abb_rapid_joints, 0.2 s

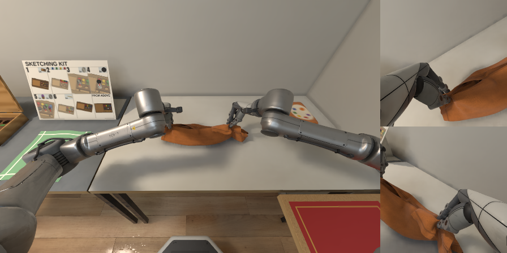R joints 43 63 -52 127 43 -60 68, 606 -185 90, -1 26 -97, 98 19 5, 0, tips 17 40 136, 25 55 136, 7 58 136, -11 52 130. L joints 48 39 -53 125 29 -97 80, 601 93 88, 1 -10 -99, -100 -6 0, 1, tips 16 -38 135, 25 -54 136, 7 -56 135, -11 -52 131. Torso joints 640. Base. Head 0 46. Camera 136 -1 559, 69 0 -72, 0 -100 0
T_ROB_R: MoveAbsJ [43.0,63.5,-51.7,126.9,43.4,-60.2,67.8], vmax, fine, tool0;
T_ROB_R: g_MoveTo 0.2;
T_ROB_R: Set_thumb [16.7,40.0,135.6];
T_ROB_R: Set_index [24.6,55.2,136.0];
T_ROB_R: Set_middle [6.7,57.5,136.1];
T_ROB_R: Set_ring [-10.9,51.9,130.3];
T_ROB_L: MoveAbsJ [47.5,38.9,-52.7,125.1,28.7,-96.8,80.0], vmax, fine, tool0;
T_ROB_L: g_MoveTo 1.4;
T_ROB_L: Set_thumb [16.3,-37.6,135.1];
T_ROB_L: Set_index [24.8,-54.1,135.7];
T_ROB_L: Set_middle [6.7,-56.1,135.5];
T_ROB_L: Set_ring [-10.9,-51.5,131.3];
Set_torso [640.1];
Set_base [0.0,0.0,0.0];
Set_head [0.1,46.1];

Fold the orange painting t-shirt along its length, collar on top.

T_ROB_R: MoveAbsJ [43.6,63.8,-51.5,127.2,44.3,-60.7,67.9], vmax, fine, tool0;
T_ROB_R: g_MoveTo 0.0;
T_ROB_R: Set_thumb [19.6,60.8,128.6];
T_ROB_R: Set_index [22.9,44.6,132.4];
T_ROB_R: Set_middle [5.9,51.1,133.0];
T_ROB_R: Set_ring [-10.9,51.7,130.2];
T_ROB_L: MoveAbsJ [48.0,38.8,-52.3,125.3,29.4,-97.5,80.0], vmax, fine, tool0;
T_ROB_L: g_MoveTo 0.0;
T_ROB_L: Set_thumb [18.2,-58.0,128.2];
T_ROB_L: Set_index [22.4,-44.6,132.4];
T_ROB_L: Set_middle [6.2,-50.3,132.6];
T_ROB_L: Set_ring [-10.9,-51.4,131.3];
Set_base [0.1,0.0,0.0];
